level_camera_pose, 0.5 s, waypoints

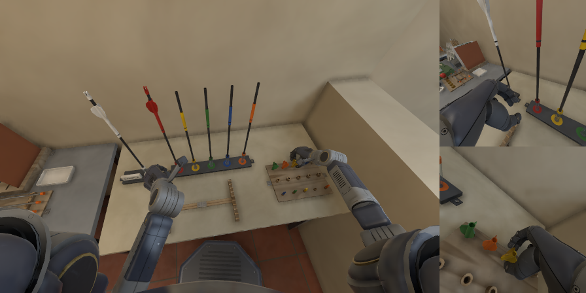R 390 734 436, 0 100 0, -15 0 99, 29, tips 15 25 124, 24 69 125, 7 69 125, -10 40 66, -21 39 59. L -201 573 288, 12 89 45, 88 12 -46, 22, tips 16 -28 125, 24 -66 125, 7 -65 126, -10 -40 66, -21 -39 60. Base. Camera 790, 0 81 59, 100 0 0
R598684359500600500485500599029t500500500i500500500m500500500r500500500l500500500 L450643322512589545588512454022t500500500i500500500m500500500r500500500l500500500 B500500500

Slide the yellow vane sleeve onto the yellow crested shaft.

R598684359500600500485500599016t500507500i499493500m500491500r500500499 L450643322511589545588512454023i500499500m499499500l501500499
